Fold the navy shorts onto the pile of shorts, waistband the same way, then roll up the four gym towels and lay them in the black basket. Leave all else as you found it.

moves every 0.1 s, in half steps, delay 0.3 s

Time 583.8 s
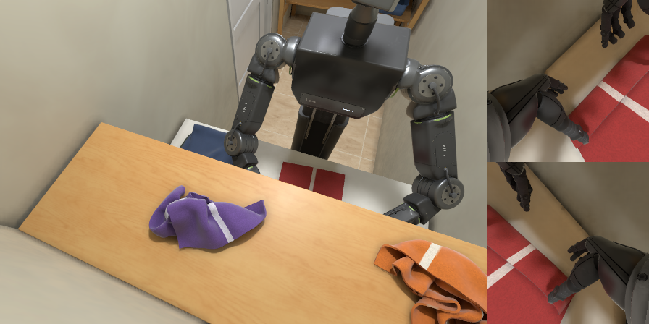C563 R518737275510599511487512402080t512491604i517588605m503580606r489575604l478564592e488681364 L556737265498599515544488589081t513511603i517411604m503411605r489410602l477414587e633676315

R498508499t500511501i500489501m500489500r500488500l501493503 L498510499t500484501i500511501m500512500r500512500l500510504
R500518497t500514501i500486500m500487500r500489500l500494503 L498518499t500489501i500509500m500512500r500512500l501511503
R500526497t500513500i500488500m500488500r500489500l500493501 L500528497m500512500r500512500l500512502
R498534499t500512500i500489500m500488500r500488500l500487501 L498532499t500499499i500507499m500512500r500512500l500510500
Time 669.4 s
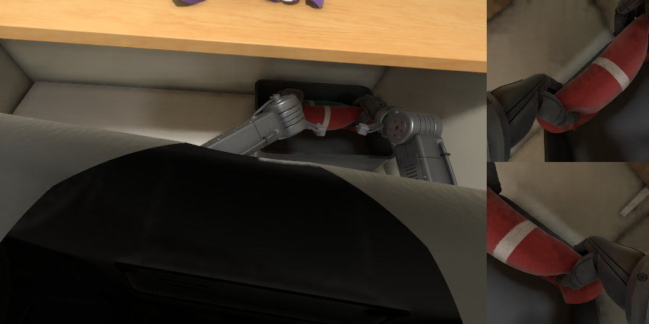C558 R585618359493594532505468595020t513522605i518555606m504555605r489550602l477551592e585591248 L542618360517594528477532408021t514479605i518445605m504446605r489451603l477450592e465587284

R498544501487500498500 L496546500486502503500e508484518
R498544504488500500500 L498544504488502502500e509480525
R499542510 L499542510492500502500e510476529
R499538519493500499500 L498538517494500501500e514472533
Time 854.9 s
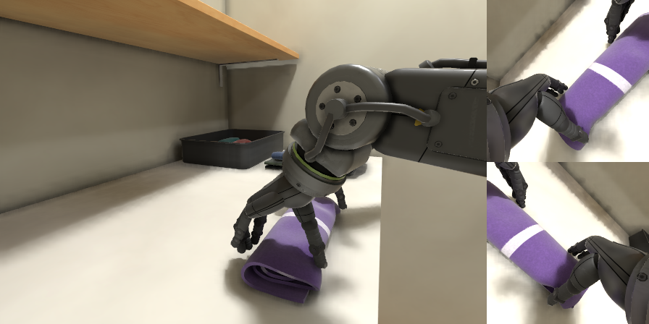C513 R531547363503599490406506533081t512489603i517587605m503590605r489589602l476588586e624500385 L512547326511599503579493439081t512510603i518411604m504410605r489410602l476412586e580502259

hold
hold
hold
Lt501500500
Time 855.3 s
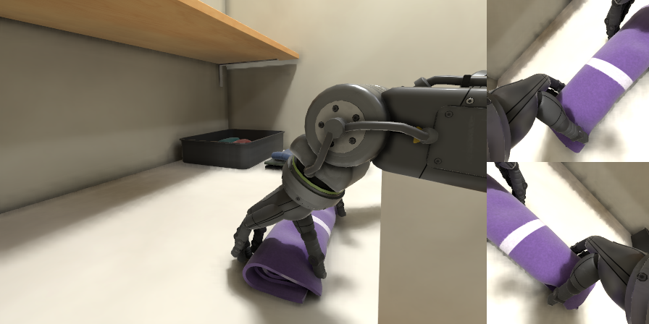C513 R531550364503599490406506533081t512489603i517587605m503590605r489589602l476588586e624500385 L512550326511599503579493439081t512510603i518411604m504410605r489410602l476412586e580503259

hold
Rt500511501i500495500m500494500r500494500l501496502 Lt500489502i500505501m500506500r500506500l500504502
Rt500517501i500489500m500488500r500489500l501492504 Lt500483502i500511501m500512500r500511500l500508504
R503500499t500516501i500490500m500487500r500488500l501492504 L503498499t500484501i500512500m500513500r500512500l500508504
Rt500514500i500493499m500488500r500488500 Lt500488500m500512500r500512500l501506503
Rt500513500i500492499m500488500r500488500l500493503 Lt500489500i500508499m500512500r500512500l501508502
R503498499t500505500i500489500m500488500r500488500l500489502 Lt500493500i500512500m500512500r500512500l500511502
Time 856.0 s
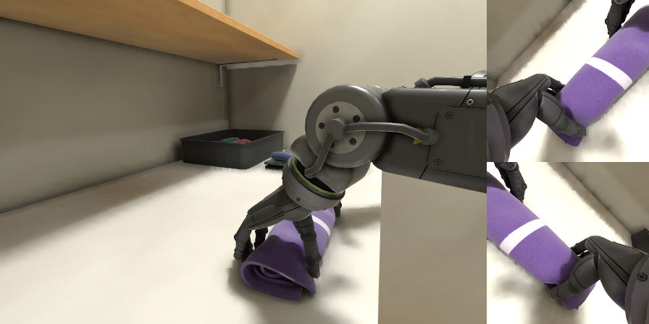C513 R531550363503599490406506533066t512502604i517579607m503581605r489581602l477583588e624500385 L512550326511599503579493439067t513499605i518420606m504419605r489418602l476418589e580503259

Rt500505500i500488500m500490500r500493500l500485501 Lt500493500i500512500m500511500r500510500l500511501
Rt500503500i500495500m500495500r500495500 Li500505500m500505500r500505500l500505500
Ri500495500m500497500r500496500l500497500 L503500499t500496500i500505500m500504500r500504500l500504500
R503500499t501505500i500496500r500495500l500497500 Li500503500l500503500
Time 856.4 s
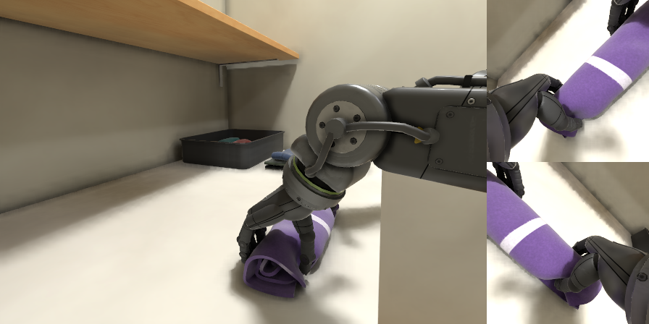C513 R531550363503599490406506533042t512513604i517568605m503567605r489567602l477571592e624500385 L512550326511599503579493439045t513490605i518432605m504433605r489433602l477429592e581503259

Rt502522495i500487498m500493499r500494500l500495500 Lt500496500
Rt504536486i500479494m500489497r500495500l500494500 Lt500495500
Rt503530488m500489497r500494500l500495500 Lt500492499i500504500m500502500r500504500l500503500
Rt501515495i500488497m500493499r500493500l500494500 Lt501476494i500512497m500506498r500506500l500505500
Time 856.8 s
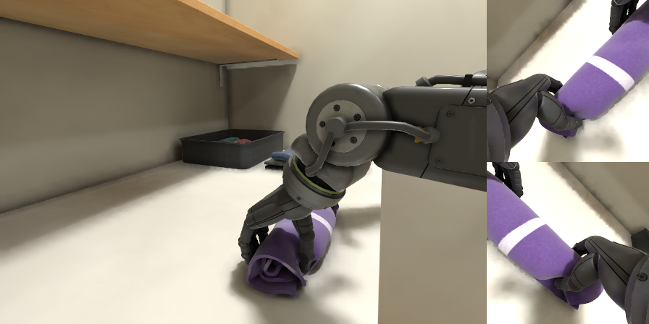C513 R532550363503599490406506533034t513516604i517563606m504563605r489562602l477563592e624500385 L512550326511599503579493439040t513489605i518436605m504437605r489437602l477435592e580503259

Rt501506499i499492499m500496500 Lt503462487i499520495m500511497r500506500l500505500
Rt500503500i499494499m500497500r500495500l500495500 Lt502468488m500510497r500506500l500505500
Rt500503500i500493499m500497500r501495499l500496500 Lt501480493i499513497m500508499r500506500l500506500
Rt500503500i500494499 Lt501486495i500511497r500506500l500506500
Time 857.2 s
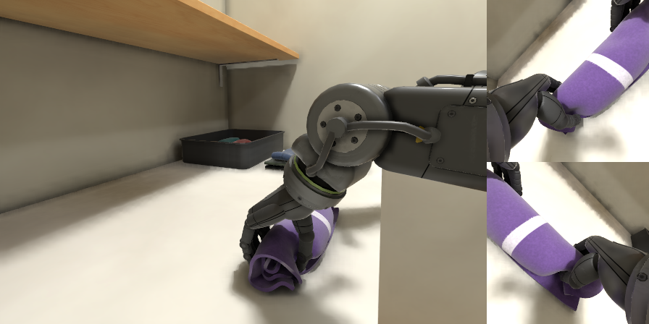C513 R532550363503599490406506533014t514530602i518556604m504556604r489556603l477556592e624500385 L512550326511599503579493439025t514479603i518442604m504441604r489440602l477439592e581503259

Rt499503499 Lt501488496i500511498m500506499r500506499
Rt499502500i500496500r500497500l500498500 Lt500490497i500510498r501506499l500504500
Rt499501500 Lt499494499i500507499m500504500
R503496499t499501500i500497499m500499500 L504500498t499496500i500505499m500503500r500505499
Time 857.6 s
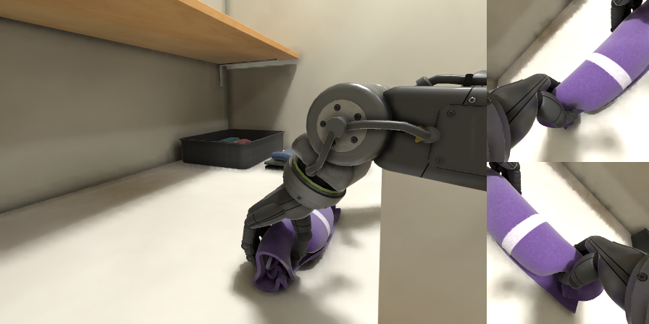C513 R532550363503599490406506533017t514526604i518556605m504555605r490552602l477552592e624500385 L512550326510599503579493439017t514474603i517444605m504444605r489444603l477445592e581503259

R502484501501500503500t499501500i500497499r500497499 L501488498503500502500t499497500r500502499
R499468502502500508500 L498472499505500506500t499497500i500504500m500502500r500502499l500501500
R498446503504502512500 L494448501508498510500t499497500i500503500
R497428505505502518500t499502500 L493428503510498514500r500501500l500501500
R497418505507502522500e510498517 L492416504512498518500i500503499l500502500
